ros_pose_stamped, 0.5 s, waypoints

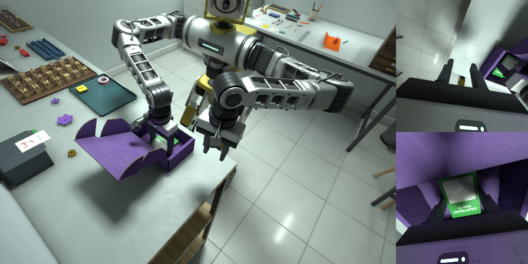R 458 58 17, 0 0 -100, -4 -100 0, 74. L 461 266 142, 1 0 -100, 14 -99 0, 40. Base. Camera 820 420 618, -59 -36 -72, -59 80 9
right_pose: {position: {x: 0.4584, y: 0.0580, z: 0.0170}, orientation: {x: 1.000, y: -0.018, z: -0.002, w: 0.000}}
right_gripper: {position: 0.0737}
left_pose: {position: {x: 0.4613, y: 0.2662, z: 0.1417}, orientation: {x: -0.998, y: -0.070, z: -0.003, w: 0.002}}
left_gripper: {position: 0.0398}
base: {forward: 0.0000, left: 0.0000, turn_left: 0.000}

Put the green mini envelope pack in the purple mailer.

right_pose: {position: {x: 0.4580, y: 0.0580, z: 0.0174}, orientation: {x: 1.000, y: -0.018, z: -0.002, w: 0.000}}
right_gripper: {position: 0.0867}
left_pose: {position: {x: 0.4612, y: 0.2663, z: 0.1415}, orientation: {x: -0.998, y: -0.070, z: -0.003, w: 0.002}}
base: {forward: -0.0005, left: 0.0000, turn_left: 0.000}
